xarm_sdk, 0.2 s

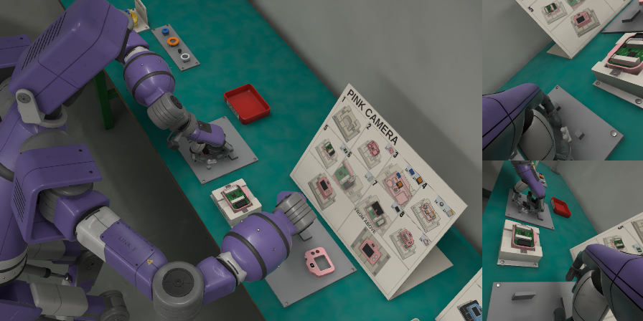R 521 -325 80, 0 1 -100, 53 85 1, 27, tips 16 18 106, 16 77 108, 6 43 74, -10 40 66. L 482 -14 10, 0 0 -100, -97 25 0, 15, tips 17 -26 107, 17 -68 108, 6 -44 74, -10 -40 66. Base. Camera -6 -1117 1437, 30 57 -76, 89 -46 0
right.set_servo_cartesian([521.2, -324.9, 79.9, 179.6, -0.2, 147.9])
right.set_gripper_position(243)
right.move_thumb(16.0, 17.6, 106.3)
right.move_index(16.2, 76.6, 107.7)
right.move_middle(6.2, 43.4, 73.8)
right.move_ring(-9.8, 40.0, 65.9)
left.set_servo_cartesian([481.6, -13.7, 9.5, -180.0, 0.2, -104.6])
left.set_gripper_position(134)
left.move_thumb(17.2, -25.9, 106.7)
left.move_index(17.2, -68.5, 107.6)
left.move_middle(6.3, -43.6, 73.8)
left.move_ring(-9.9, -40.0, 65.8)
base.move(0.0, 0.0, 0.0)

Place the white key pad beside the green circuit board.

right.set_gripper_position(242)
right.move_thumb(15.9, 17.5, 106.2)
right.move_index(16.2, 76.6, 107.8)
right.move_middle(5.8, 43.2, 73.5)
right.move_ring(-9.9, 40.6, 65.2)
left.set_servo_cartesian([482.7, -14.9, 4.0, -180.0, 0.2, -105.3])
left.move_thumb(16.5, -25.7, 106.4)
left.move_index(16.9, -68.7, 107.4)
left.move_middle(6.3, -43.7, 73.2)
left.move_ring(-9.9, -40.1, 65.2)
base.move(-0.2, 0.2, 0.0)
